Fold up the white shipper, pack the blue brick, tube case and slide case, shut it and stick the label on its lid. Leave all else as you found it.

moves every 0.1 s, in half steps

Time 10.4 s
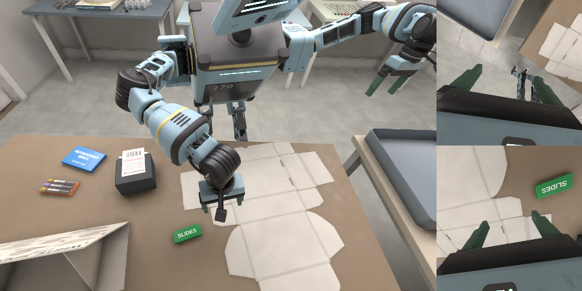C550 R510646312507600501403507479091e450580364 L652606404489599495406488468110e661570482

L517534510495488518500e515552519
L514538505495488520500e516560514
L508542500496490524500e515562508
L503546495497492526500e513564503
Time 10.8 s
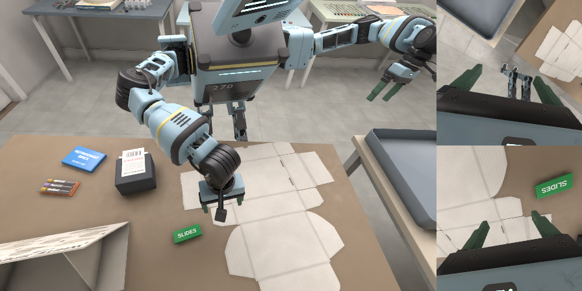C550 R510646312507600501403507479091e450580364 L656615405472595489413470460110e664583485

L494550487497494526500e513572494
L484552479499496525500e512572484
L475550469499500525500
L465548462498502523500e508570461
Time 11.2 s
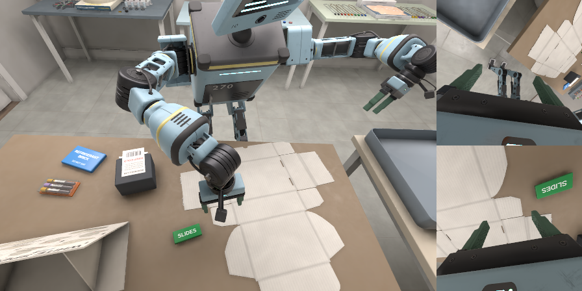C550 R510646312507600501403507479091e450580364 L653625401455588486422453459110e666598482

L456548454500506523500e504564453
L447544444501508520500e500558440
L442544433503508518500e496554424
R500500500502500499500 L436548424504508515500e490550418
